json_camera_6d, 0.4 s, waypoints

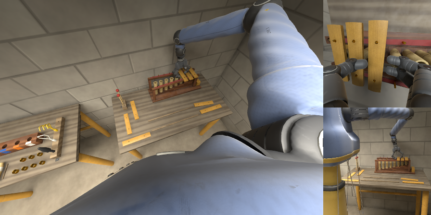R 197 -322 1052, 21 43 88, -92 40 2, 44, tips 0 -35 159, 15 32 160, -15 32 160. Base. Head -16 58. Camera 928, 0 -52 -85
{"arm": {"position": [0.197, -0.322, 1.052], "rotation": [0.341, 0.808, -0.481, -0.917, 0.398, 0.018], "gripper": 0.044, "thumb": [0.000, -0.035, 0.159], "index": [0.015, 0.032, 0.160], "middle": [-0.015, 0.032, 0.160]}, "base": [0.000, 0.000, 0.000], "head": [-0.279, 1.018]}

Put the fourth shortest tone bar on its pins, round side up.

{"arm": {"position": [0.208, -0.330, 1.019], "rotation": [0.262, 0.829, -0.494, -0.942, 0.331, 0.057], "gripper": 0.049, "thumb": [0.000, -0.037, 0.161], "index": [0.015, 0.035, 0.162], "middle": [-0.015, 0.035, 0.162]}, "base": [0.000, 0.000, 0.000], "head": [-0.279, 1.017]}
